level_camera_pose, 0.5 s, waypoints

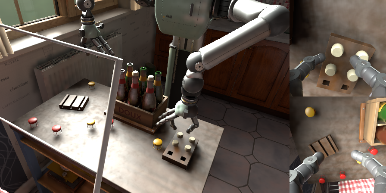R -236 432 970, 4 100 -2, 88 -5 -47, 45, tips 0 -32 145, 23 103 129, 0 31 146, -23 102 129. L 190 628 669, -3 100 1, 96 3 -28, 41, tips 0 30 145, 23 -102 129, 0 -28 147, -23 -103 129. Base. Camera 702, 3 57 82, 100 -5 0
R441608492504600498588495453045t500500500i500500500m500500500r500500500 L547657417497600501596503472041t500500500i500500500m500500500r500500500 B500500500

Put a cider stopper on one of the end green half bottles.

R441608492504600498588496453046 L547658417497600501596503472041t500500501i500501501r500501500
